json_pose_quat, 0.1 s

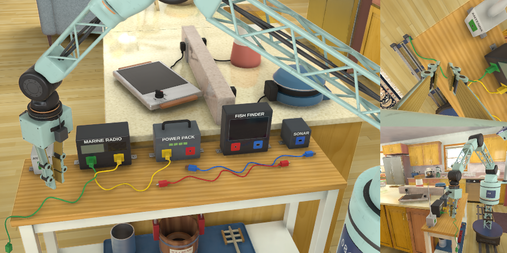R 894 -417 90, 6 -7 -100, -66 -75 1, 21. Base. Camera 694 669 916, -17 -83 -53, -98 19 1
{"arm": {"position": [0.894, -0.417, 0.090], "rotation": [0.021, 0.935, -0.351, 0.038], "gripper": 0.021}, "base": [0.000, 0.000, 0.000]}

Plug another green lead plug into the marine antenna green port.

{"arm": {"position": [0.949, -0.388, 0.084], "rotation": [0.004, 0.971, -0.237, 0.025]}}
